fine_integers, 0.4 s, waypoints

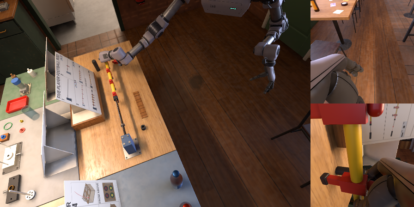R 458 -768 966, -53 -60 -59, 71 -70 7, 15, tips 15 30 124, 22 62 126, 5 59 125, -12 43 56, -28 40 51. L 301 346 915, 29 -42 -86, -35 -88 31, 96, tips 15 12 123, 26 -105 124, 5 -106 125, -16 -106 122, -40 -102 103. Base. Camera 1223 150 1873, -47 -33 -82, -42 90 -11
45770,-76761,96578,23140,9249,-11234,1532,1469,3048,12429,2178,6210,12574,500,5950,12512,-1176,4266,5559,-2776,4023,5073,30111,34550,91474,26743,-4165,5105,9600,1502,1200,12308,2592,-10547,12442,500,-10624,12529,-1612,-10638,12167,-3973,-10205,10317,0,0,0

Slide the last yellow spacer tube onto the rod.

45748,-76788,96574,23135,9246,-11236,2540,1447,2409,12438,2243,6871,12583,500,6611,12509,-1158,4201,5616,-2747,3996,5120,30109,34542,91476,26740,-4165,5113,9600,1500,1195,12310,2592,-10540,12445,500,-10616,12531,-1612,-10637,12167,-3972,-10201,10319,4,-2,0
